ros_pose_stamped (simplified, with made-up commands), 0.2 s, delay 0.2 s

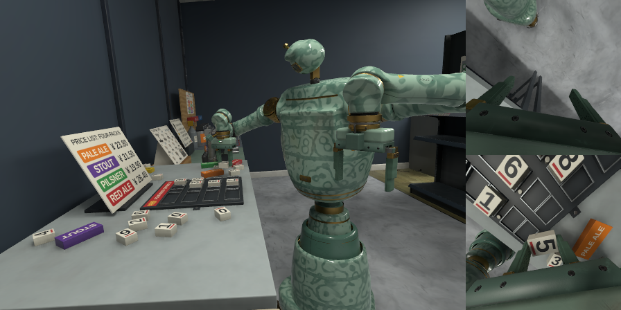R 348 -314 934, 0 -1 -100, 43 -90 0, 49. L 402 387 1003, 0 0 -100, 0 100 0, 110. Base. Camera 968 714 1188, -54 -83 -18, -83 55 -7
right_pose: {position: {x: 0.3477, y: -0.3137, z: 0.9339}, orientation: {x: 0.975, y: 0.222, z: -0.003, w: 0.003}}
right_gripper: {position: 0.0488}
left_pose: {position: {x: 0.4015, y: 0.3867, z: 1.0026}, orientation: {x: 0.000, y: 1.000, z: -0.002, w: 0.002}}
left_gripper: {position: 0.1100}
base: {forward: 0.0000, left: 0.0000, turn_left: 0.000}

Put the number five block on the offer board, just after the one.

right_pose: {position: {x: 0.3620, y: -0.2432, z: 0.9229}, orientation: {x: 0.896, y: 0.444, z: -0.002, w: 0.000}}
right_gripper: {position: 0.0348}
left_pose: {position: {x: 0.4014, y: 0.3869, z: 1.0025}, orientation: {x: 0.000, y: 1.000, z: -0.003, w: 0.002}}
